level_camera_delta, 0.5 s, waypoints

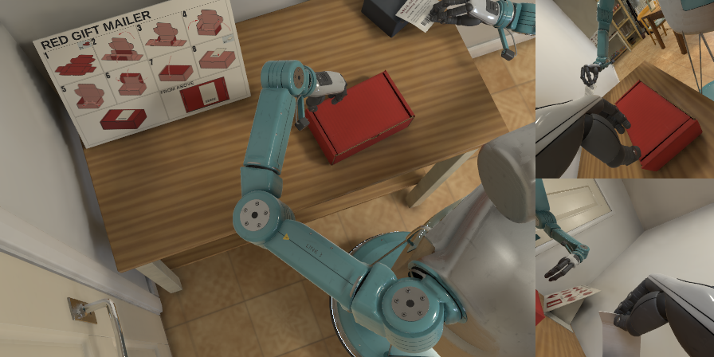R 403 1204 754, -90 43 6, -43 -90 4, 0, tips 15 39 124, 21 49 125, 5 51 124. L 140 1227 546, 0 100 0, -89 0 -46, 34, tips 15 -22 124, 21 -71 125, 4 -72 125. Base. Camera 2139, 1 96 29, 100 -1 0

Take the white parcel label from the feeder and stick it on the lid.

R429492396496513520501t501510497i499492496m500497498 L500500500500500500501t500500500i500500500m500500500 B500500500
